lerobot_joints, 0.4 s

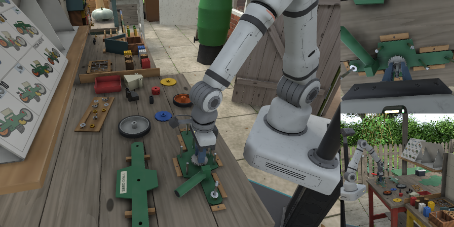R joints -59 21 123 0 37 18, 277 366 37, -1 0 -100, 66 -75 0, 21. Torso joints 453. Base. Camera 101 865 568, 41 -71 -57, -87 -50 0
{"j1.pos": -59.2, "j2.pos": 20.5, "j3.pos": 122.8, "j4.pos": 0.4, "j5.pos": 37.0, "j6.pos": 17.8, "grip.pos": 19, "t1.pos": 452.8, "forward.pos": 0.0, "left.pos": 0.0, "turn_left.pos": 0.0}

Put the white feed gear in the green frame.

{"j1.pos": -59.2, "j2.pos": 22.0, "j3.pos": 123.2, "j4.pos": 0.4, "j5.pos": 35.0, "j6.pos": 17.8, "grip.pos": 0, "t1.pos": 452.9, "forward.pos": -0.3, "left.pos": 0.0, "turn_left.pos": 0.0}
